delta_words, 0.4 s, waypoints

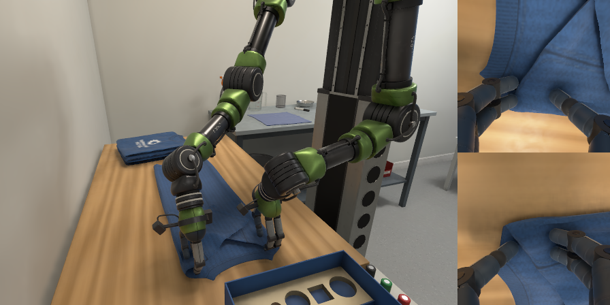R -85 465 500, -2 100 4, -38 -5 92, 35, tips 0 -26 145, 12 26 146, -12 26 146. L 96 465 580, 0 100 1, -38 -1 92, 35, tips 0 26 145, 12 -26 146, -12 -25 146. Base. Camera 1284, 0 35 94, 100 0 0

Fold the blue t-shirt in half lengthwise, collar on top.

R left 1 down 1 away 4 tipaway 0 close 12t500508500i500494501m500494501 L left 2 down 1 away 3 close 13t500493500i500508501m500507500 B500500500
